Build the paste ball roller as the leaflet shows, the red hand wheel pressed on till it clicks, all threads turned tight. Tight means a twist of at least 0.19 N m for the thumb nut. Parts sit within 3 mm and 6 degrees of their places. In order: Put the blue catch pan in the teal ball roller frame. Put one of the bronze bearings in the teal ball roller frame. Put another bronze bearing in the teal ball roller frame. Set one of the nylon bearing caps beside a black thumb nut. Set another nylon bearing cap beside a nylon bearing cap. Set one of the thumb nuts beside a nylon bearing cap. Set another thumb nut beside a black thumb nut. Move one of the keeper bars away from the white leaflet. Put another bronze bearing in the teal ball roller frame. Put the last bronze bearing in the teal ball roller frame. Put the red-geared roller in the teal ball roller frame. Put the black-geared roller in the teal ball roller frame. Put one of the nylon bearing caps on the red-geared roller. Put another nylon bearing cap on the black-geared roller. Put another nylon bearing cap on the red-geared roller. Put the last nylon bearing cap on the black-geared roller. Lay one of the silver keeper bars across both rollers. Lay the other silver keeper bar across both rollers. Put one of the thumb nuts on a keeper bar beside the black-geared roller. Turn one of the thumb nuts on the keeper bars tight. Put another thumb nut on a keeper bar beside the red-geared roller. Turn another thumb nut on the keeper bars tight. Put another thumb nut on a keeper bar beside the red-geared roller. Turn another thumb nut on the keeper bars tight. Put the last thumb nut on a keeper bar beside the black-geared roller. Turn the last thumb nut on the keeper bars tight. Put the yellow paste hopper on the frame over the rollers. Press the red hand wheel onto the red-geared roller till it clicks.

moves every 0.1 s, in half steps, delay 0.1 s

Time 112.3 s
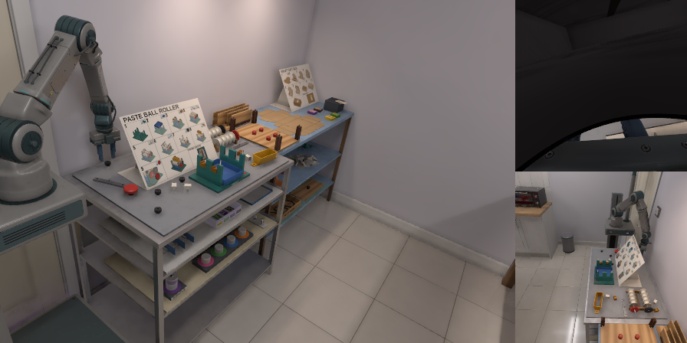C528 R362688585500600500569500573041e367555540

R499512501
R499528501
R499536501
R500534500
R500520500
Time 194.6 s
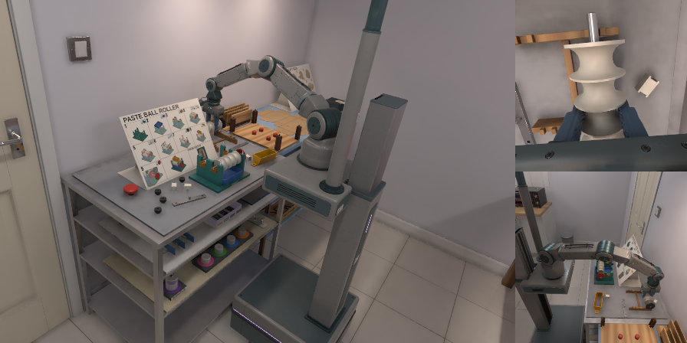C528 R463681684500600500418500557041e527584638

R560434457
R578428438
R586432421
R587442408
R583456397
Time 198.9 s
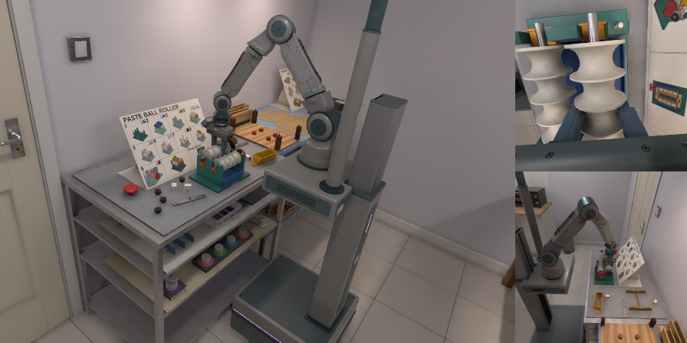C528 R480672594500600500418500557041e529540597

R501508499
R500508500
R500508500
R500510500
R501510501
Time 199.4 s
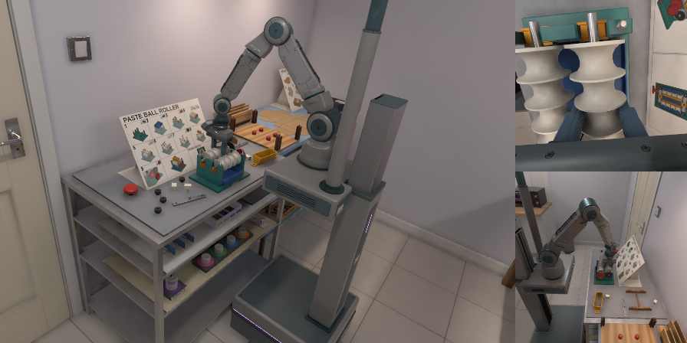C528 R480675594500600500418500557041e527541598

R501510501
R500508500
R500508500
R500504500
hold
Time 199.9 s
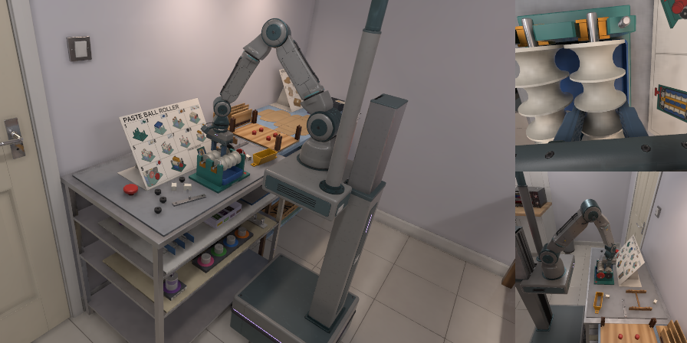C528 R480677594500600500418500557041e525543598

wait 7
R500500500
hold
hold
hold
R500500500500500500510
R500500500500500500507
hold
R500486500
R500462500
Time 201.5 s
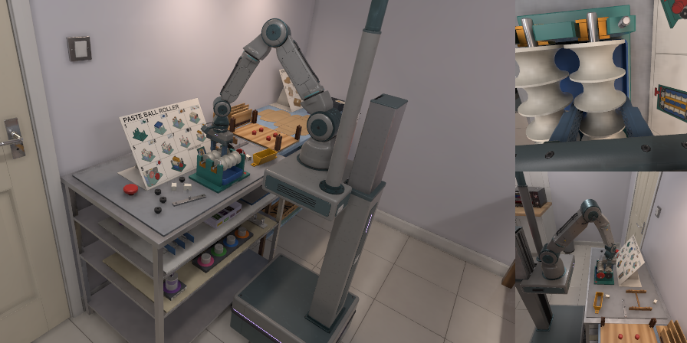C528 R480677594500600500418500557048e525543598

R500430497500496500500
R497406494500486500500
R472418471500474500500
R439456437500464500487
R414496410500460497500
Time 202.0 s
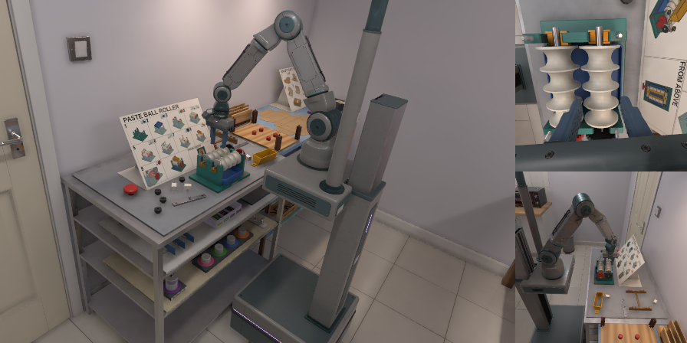C528 R478660592500600500413500549048e535535595

R407516404500460497500
R408524405500462500500
R410526403499462501500
R414534408499462501500
R421548417500462503500
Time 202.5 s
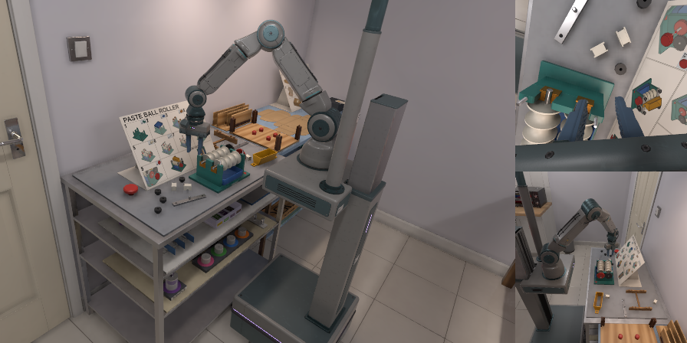C528 R455663568501600500401501516035e517546590

R439564437500464503500
R459578459500468500500
R478580479500474500500
R493572493499482501500
R499546499500490503500
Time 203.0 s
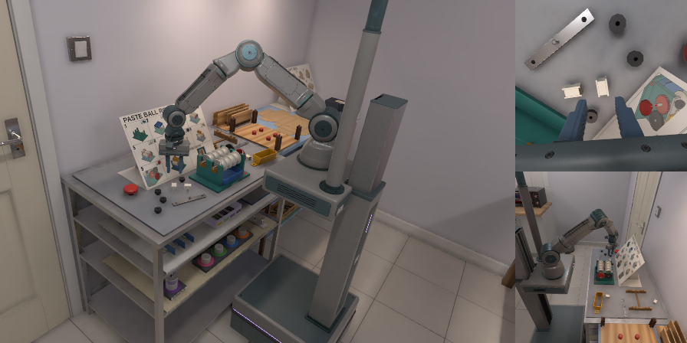C528 R441680553501600500401501486035e501565584

R501520501
R500504500
hold
hold
R500510500
R500528500
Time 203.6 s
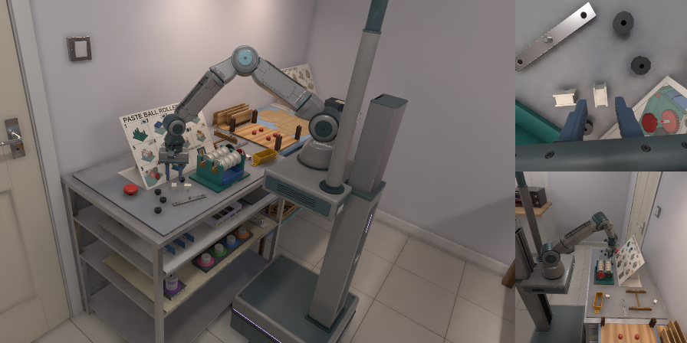C528 R441686553500600500402500482035e499568583

R501538499
R503534500
R501520501
hold
R500502500
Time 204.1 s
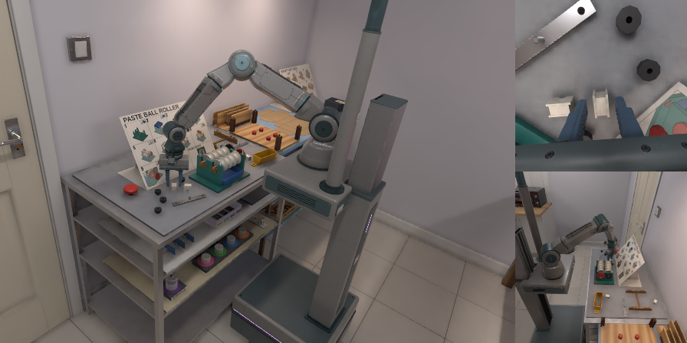C528 R441693553500600500402500482035e496573583

R500500500500500500465
hold
hold
hold
hold
R500490500
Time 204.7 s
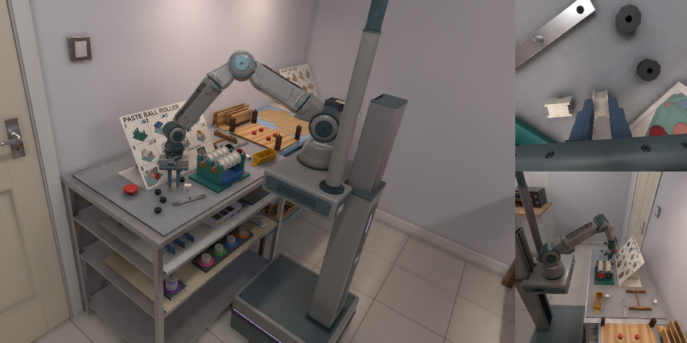C528 R441693553500600500402500482018e496573583

R500476500
R501466499
R501464499
R500472500
hold
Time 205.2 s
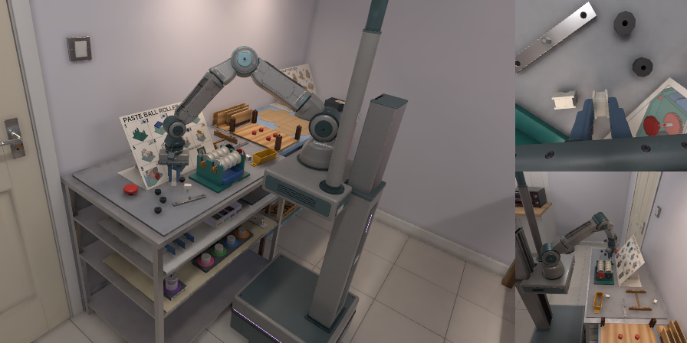C528 R441687553500600500402500482018e498569583

hold
hold
R504498501500498500500
R521484506500490500500
R541466514500478500500
R570444525500464500500
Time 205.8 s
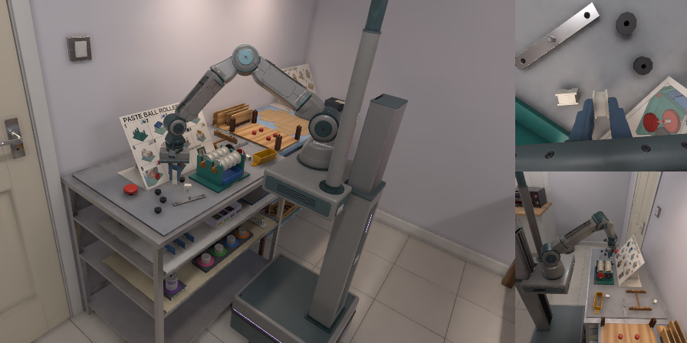C528 R442685554500600500402500479018e500567584

R591430534499454499500
R603422537499446499500
R604420538499444499500
R601424535499446499500
R594434534500450497500
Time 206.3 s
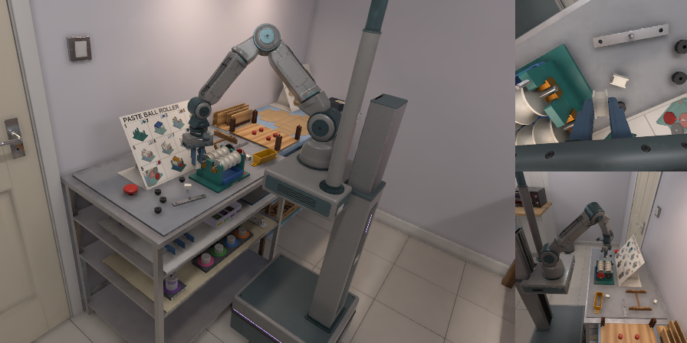C528 R465667562500600500419500442018e519547594

R570470525501460499500
R541508514501468499500
R517526505499480499500
R504522501
R501512501500498500500
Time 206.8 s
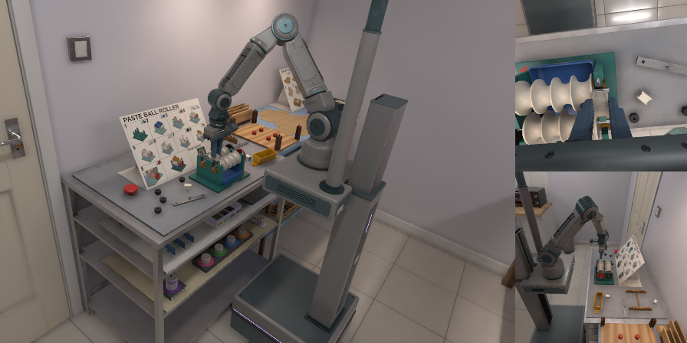C528 R480662567501600500442500419018e531539599

R500508500
hold
hold
hold
R500502500
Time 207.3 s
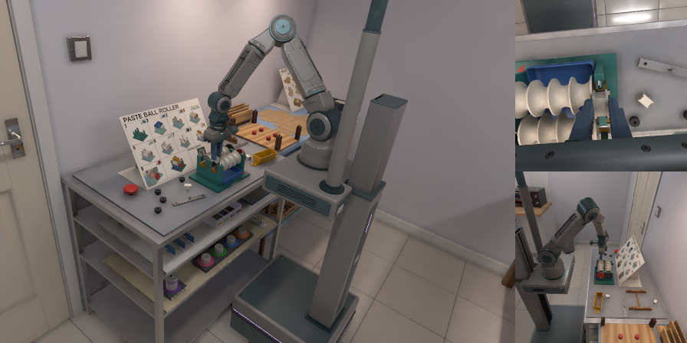C528 R480664567501600500443500418018e530540599

R500504500
R500508500
R501510501
R501512501
R501512501
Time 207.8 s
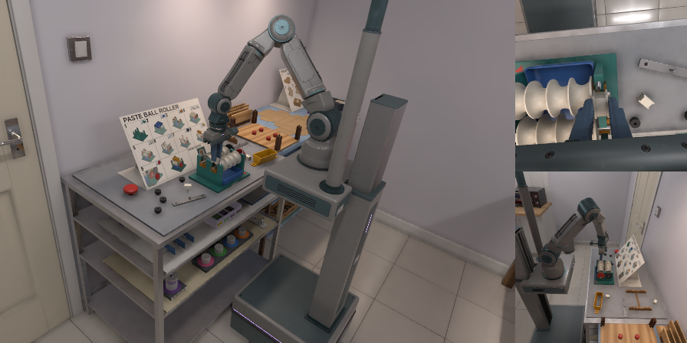C528 R480665567500600500443500418018e529541599

R500500500
hold
hold
hold
hold
hold
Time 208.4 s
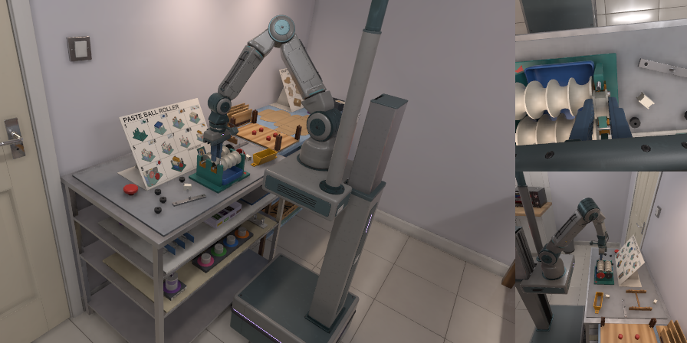C528 R480665567501600500443500418018e529541599

hold
R501500501
hold
R501502501
R501502501
R500504500
R500506500
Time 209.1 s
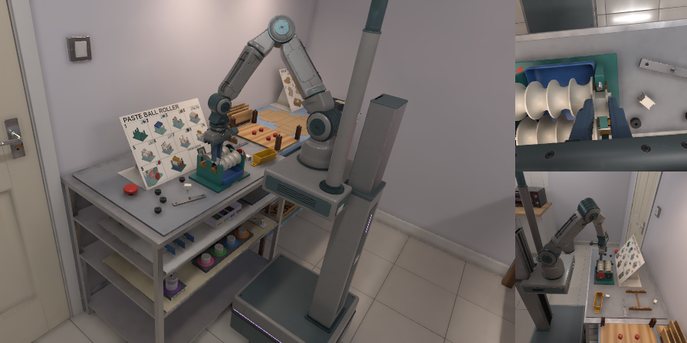C528 R481666567501600500443500418018e529541599

R500506500
R500506500
hold
hold
R500500500500500500510
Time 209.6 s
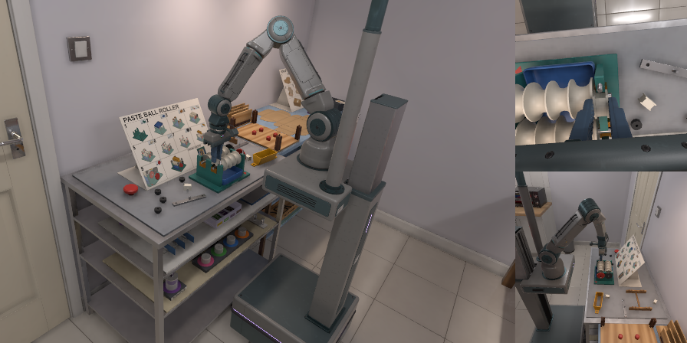C528 R481667567501600500443500418018e528542599

R500500500500500500509
hold
R497488497500498500500
R491470495500494500500
R461474483500478500500
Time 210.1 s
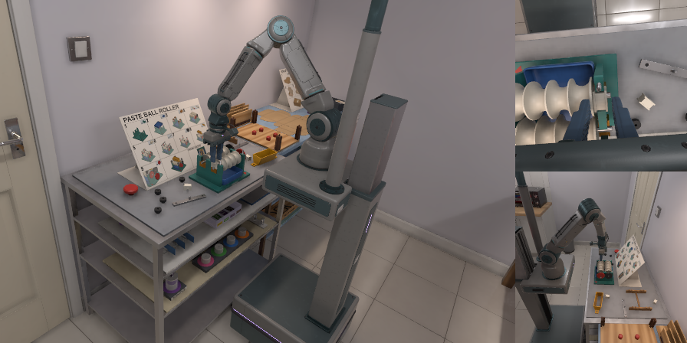C528 R480665567501600500444500417027e528541599

R421496467500456500500
R395526456500442500500
R397548455500438500512
R423564465499446501500
R450578477499458501500
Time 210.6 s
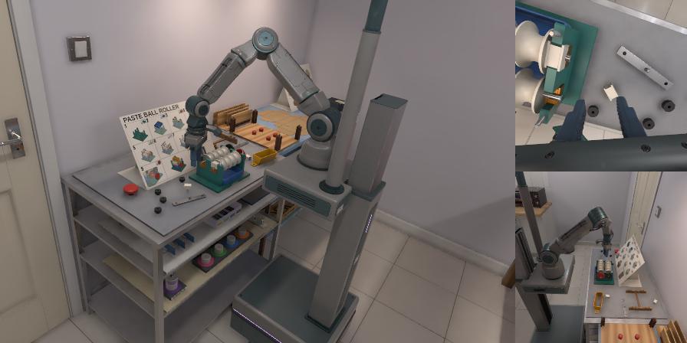C528 R458671557501600500487500401039e511558600

R474580489500472503500
R491570497501482501500
R499544499500490503500
R501520501
hold
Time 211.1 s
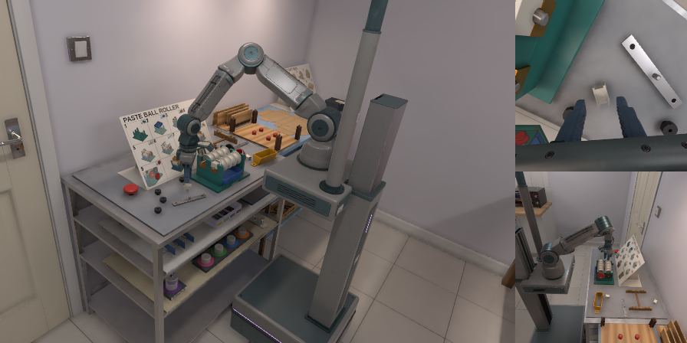C528 R454686556500600500502500400039e504569599

R501500501500500500500
R500500500
R500500500
R500510500
R500530500500502500500
R499538499
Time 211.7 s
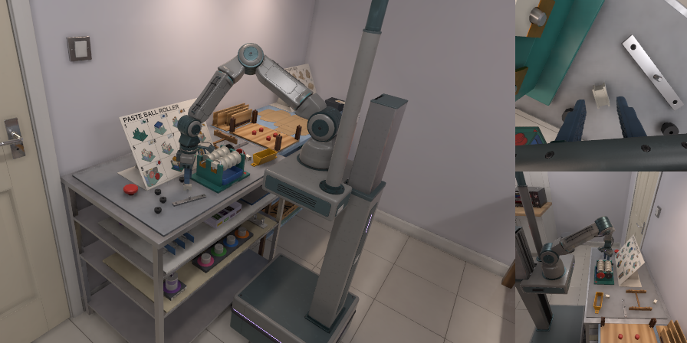C528 R454687556500600500502500400039e504569599

R499534499
R500520500
hold
hold
R500498500500500500461
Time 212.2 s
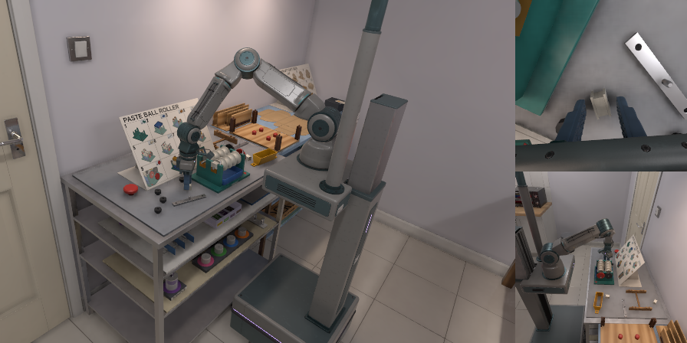C528 R454693556500600500502500400039e501573598

hold
hold
hold
hold
R500492500
R500478500
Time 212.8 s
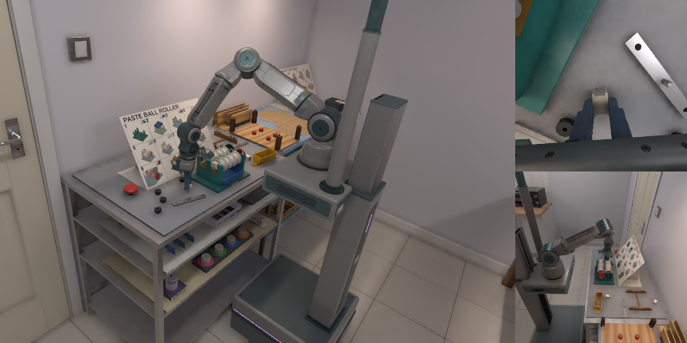C528 R454693556500600500502500400018e501573598

R500466500
R500462500
R500472500
hold
hold
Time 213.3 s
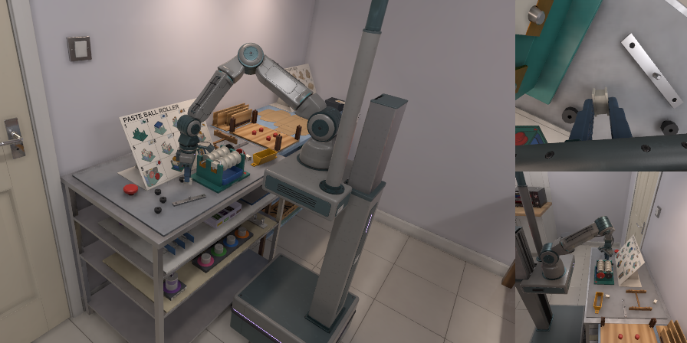C528 R454686556500600500502500400018e504569599

R500496500500502500500
R501476501500508500500
R504452504500518500500
R512424519500534500500
R524408539500548500500
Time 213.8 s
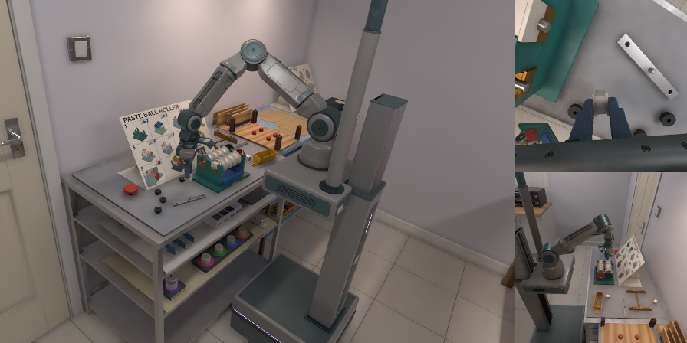C528 R455679556500600500493500400018e506565599

R541416567499558499500
R553436583499560499500
R549464579500552497500
R537482563501538499500
R521500533501520499500
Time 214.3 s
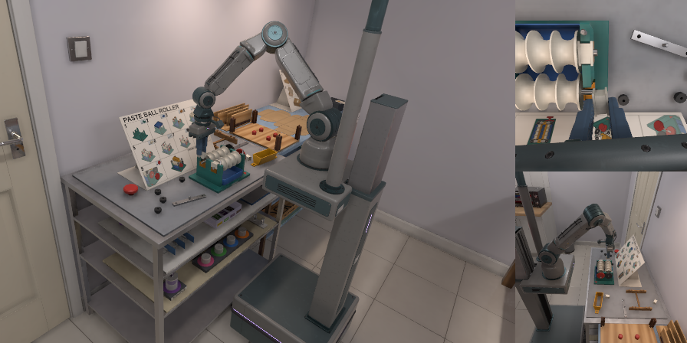C528 R465663574500600500447500415018e524548604

R507506513
R501510501
hold
R500504500
hold
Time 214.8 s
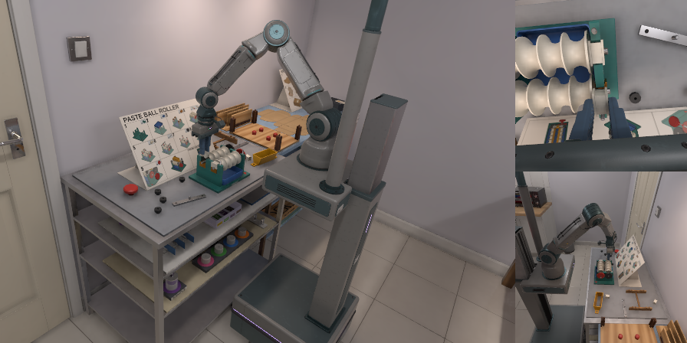C528 R467664576501600500443501418018e526546605

hold
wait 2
R500502500
R500506500
R500510500
R500512500
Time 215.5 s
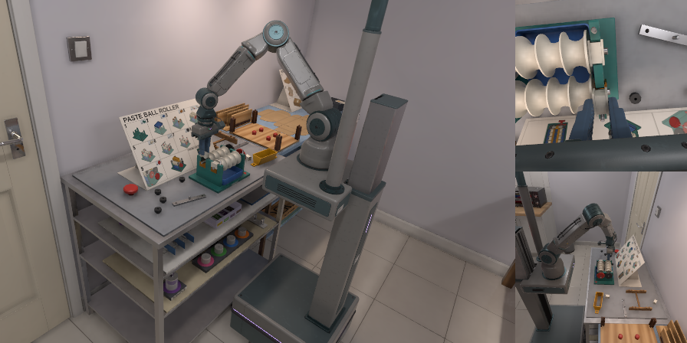C528 R467665576501600500443500418018e525547605

R500510500
R500506500
hold
hold
R500500500499500501510
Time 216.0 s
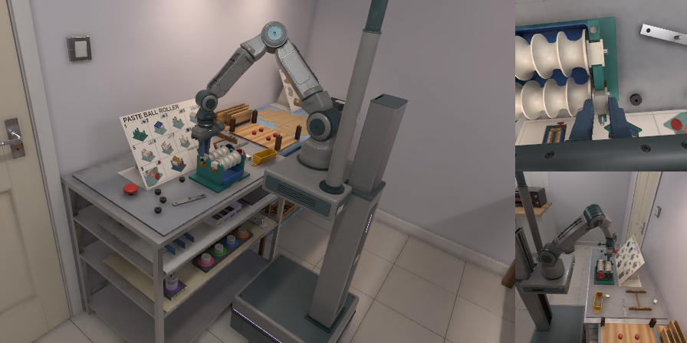C528 R467667576501600500443500418018e524548605

R500500500499500501509
hold
R503486503
R507468510500502500500
R528466537500504500500
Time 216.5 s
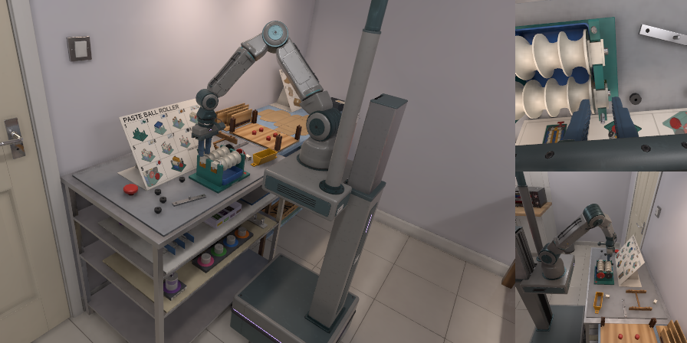C528 R467665577500600499443500418027e525547605

R556480572500506500508
R575494598500508500500
R581498604500508500500
R581498604501508499500
R579498602501508499500
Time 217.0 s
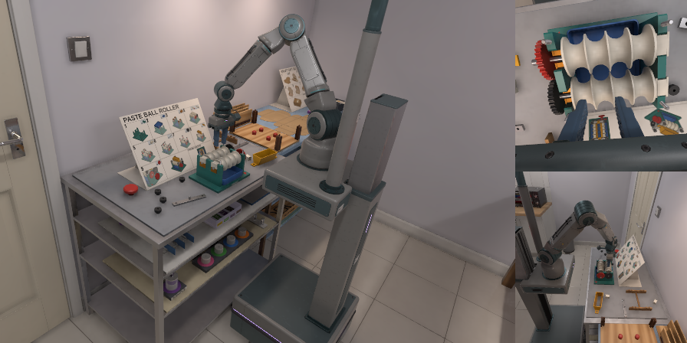C528 R483661597500600500438500422035e541540611

R578498604500508500500e579488533
R579496605500508500500
R579502605500508500500
R578512601500508500500
R566534584501508499500
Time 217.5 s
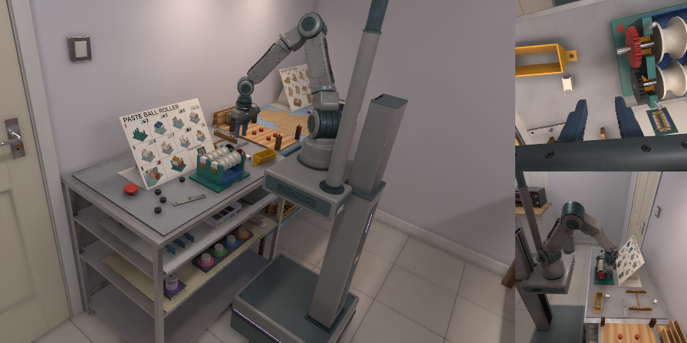C528 R504661624500600500432499426035e561537619

R550556567501508499500
R529576542500506500500
R515586522500506500500
R507580507
R501568501501504499500
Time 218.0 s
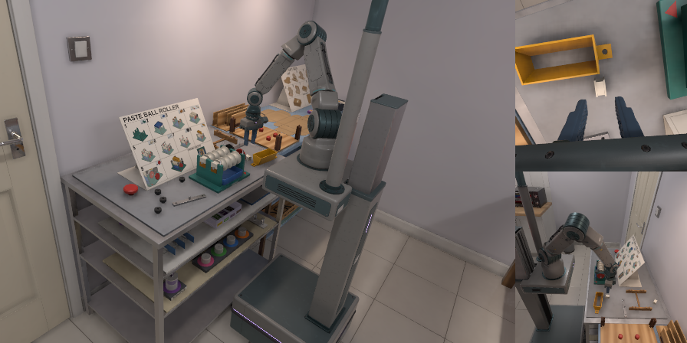C528 R513678637500600499428499431035e563545629

R500542500
R500518500
hold
hold
R497518500501496501500
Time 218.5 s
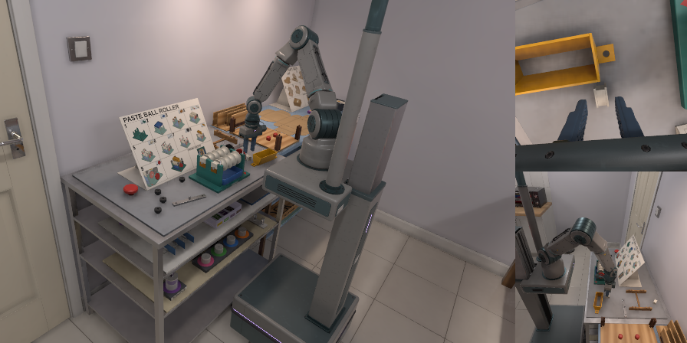C528 R514686636500600500427500432035e556550632

R497536500500492500500
R499538499500492500500
R500528503500494500500
R501514501
hold
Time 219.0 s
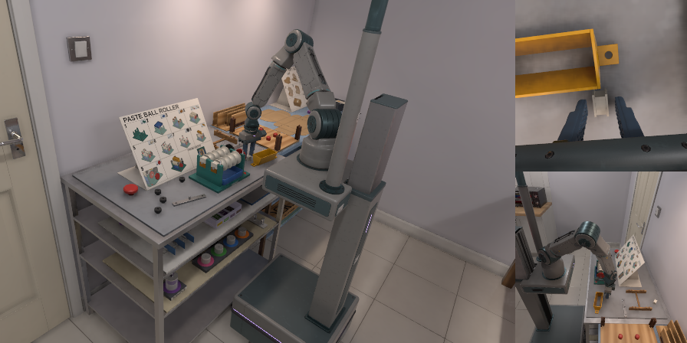C528 R513693637500600500431500428035e552555635

hold
R500500497500500500465
hold
hold
hold
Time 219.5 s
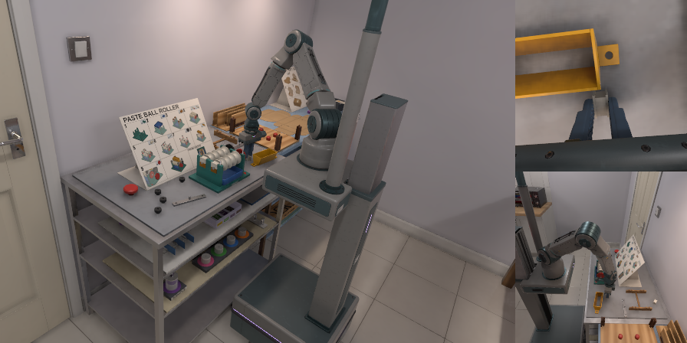C528 R513693637500600500431500428018e551555635

R500498500
R500486500
R500472500
R501464501
R501466501
R500478500
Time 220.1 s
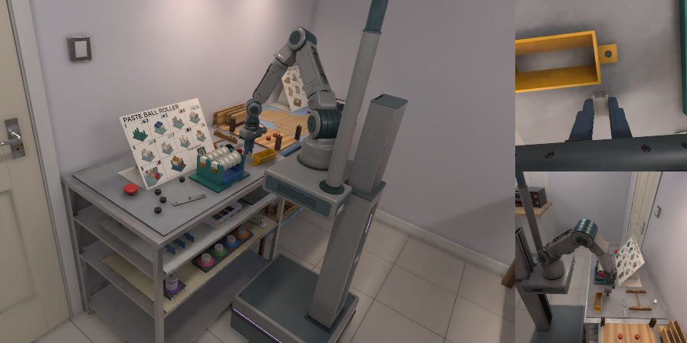C528 R513687637500600500431500428018e555552633

hold
hold
hold
R500474497500498500500
R497446489500496500500
R489422459500494500500
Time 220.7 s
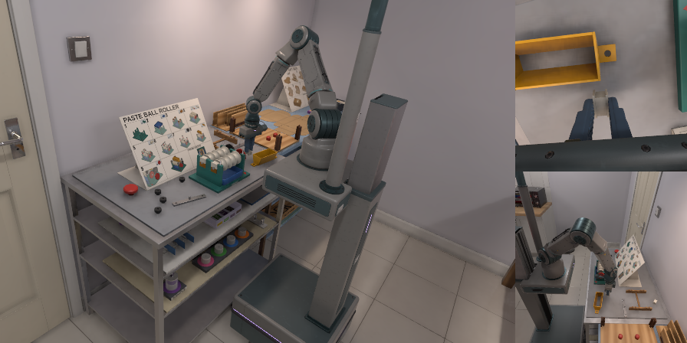C528 R513684636500600500431500427018e558550632

R478414427500492500500
R469416402500490500500
R469424391500490500500
R469432388497492500500
R469438391497492500500
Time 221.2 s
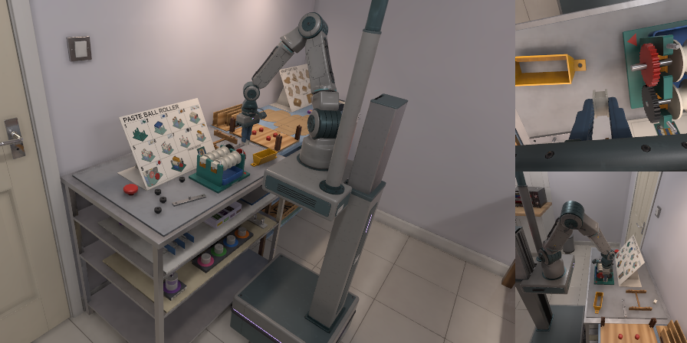C528 R508664618500600501437501423018e561535616

R473462409499492499500
R480492431500494500500
R488524461499494501500
R495544485
R500542497
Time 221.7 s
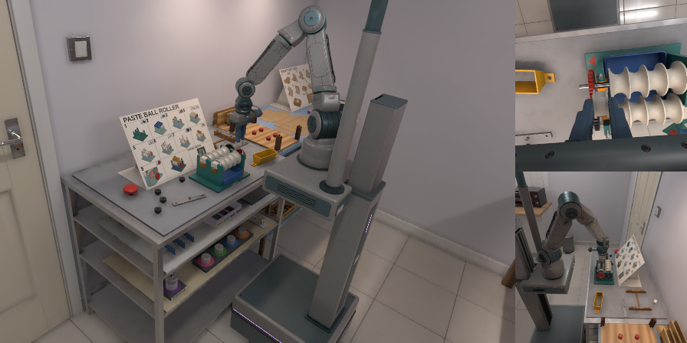C528 R502657597500600500442500419018e557530606

R500528503500498500500
R501514501
R500508500
hold
hold
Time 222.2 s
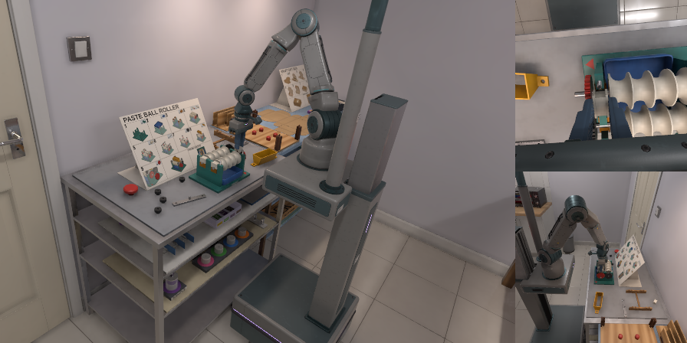C528 R502664597500600500443500418018e552534609

hold
hold
R501504501
R501508501
R500510500
R500510500
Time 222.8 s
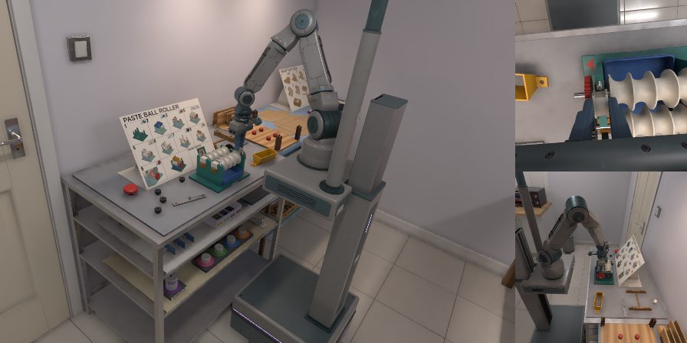C528 R502665597500600500443500418018e551534610

R500506500
hold
R500500500
hold
R500500500499500499510
R500500500499500499509
hold
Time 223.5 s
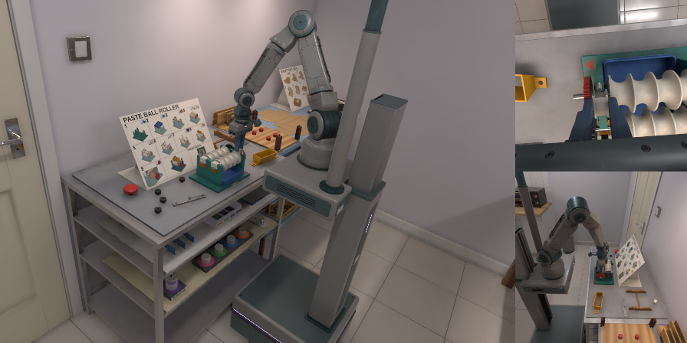C528 R502666597500600500443500418022e550535610

hold
R500498500
R500478500501504501500
R499456504501510501500
R490458537499532504500
R478480581496556507508
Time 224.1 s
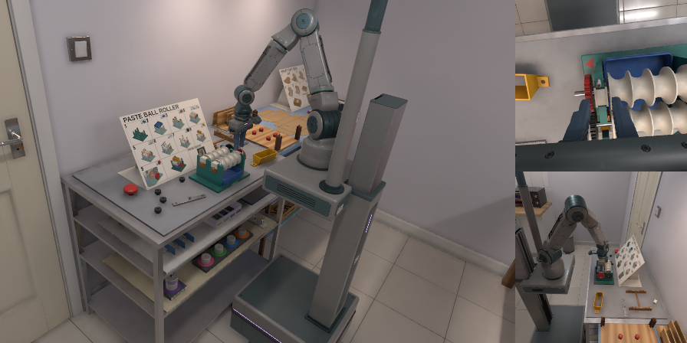C528 R502662597500600500440500420027e553533608

R469506617493570510500
R467522628493572510500
R465528630492570509500
R463530630492570509500
R455532629490572507500
